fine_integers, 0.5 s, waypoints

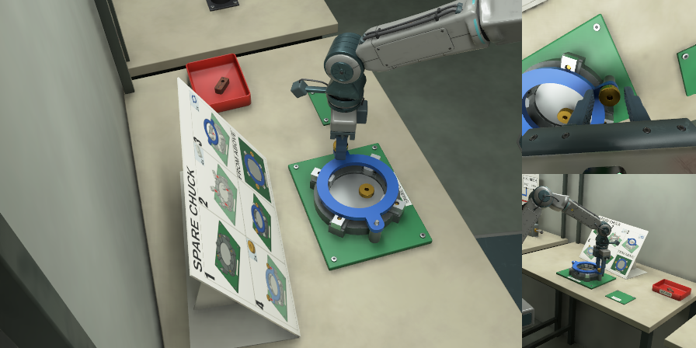R 609 -34 78, 0 0 -100, -18 -98 0, 44. Base. Camera 782 741 938, 0 -64 -77, -100 8 -6
60937,-3415,7821,-31268,2900,-35,4372,0,0,0

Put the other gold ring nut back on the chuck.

60147,-1367,10699,-30617,-6945,-60,4373,19,1,-3
